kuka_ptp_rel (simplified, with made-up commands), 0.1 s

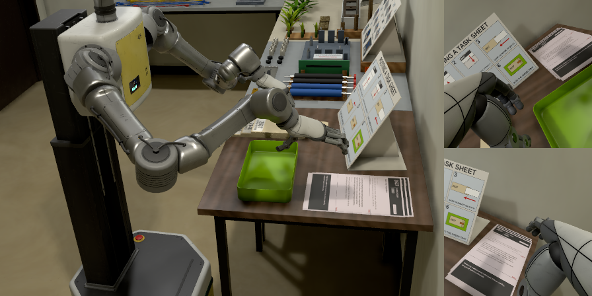R joints 51 51 -51 110 50 -63 66, 695 -138 204, -4 34 -94, 99 11 0, 104, tips 6 -39 115, 25 142 112, 7 143 112, -12 143 108. L joints 26 35 -38 134 16 -105 59, 542 179 149, 0 0 -100, -100 -5 0, 43, tips 14 -20 134, 25 -80 136, 6 -80 135, -11 -81 131. Torso joints 711. Base. Camera 835 -1506 1000, -25 83 -49, 97 24 -7

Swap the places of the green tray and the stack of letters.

L: PTP_REL {A1 0.35, A2 -2.39, A3 -2.80, A4 -0.51, A5 -2.55, A6 -1.19, A7 1.31}
L: GRIP(37.4)
L: SET_thumb({thumb_x -1.0, thumb_y 0.7, thumb_z 0.0})
L: SET_middle({middle_x 0.0, middle_y 1.9, middle_z 0.0})
L: SET_ring({ring_x 0.0, ring_y 2.4, ring_z 0.0})
